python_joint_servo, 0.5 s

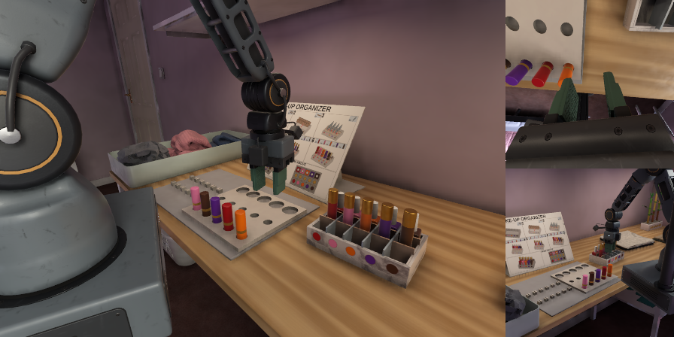R joints -17 23 125 0 32 -18, 409 109 144, 0 0 -100, 59 -81 0, 38. Torso joints 517. Base. Camera 196 -352 358, 34 88 -33, 93 -38 -5
arm.servo_j([-0.305, 0.393, 2.180, -0.007, 0.565, -0.314])
arm.gripper.move(0.038)
torso.move(0.517)
base.move(0.000, 0.000, 0.000)

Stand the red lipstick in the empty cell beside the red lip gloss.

arm.servo_j([-0.569, 0.381, 2.306, -0.006, 0.452, 0.158])
